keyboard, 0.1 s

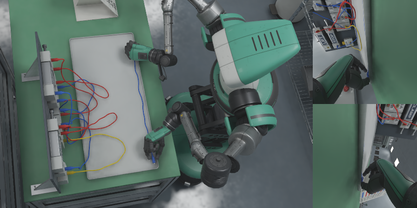R 97 1574 883, -27 53 81, -96 -4 -29, 8, tips 9 31 124, 15 64 125, 7 43 74, -10 40 66, -21 39 60. L 196 1572 379, 3 53 -85, 100 4 7, 8, tips 13 -30 124, 15 -63 126, 6 -44 74, -10 -40 66, -21 -39 59. Base. Camera 1592, 12 93 36, 99 -13 0

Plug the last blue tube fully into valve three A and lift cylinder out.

R> f1 thumb 2 1 0 L> f1
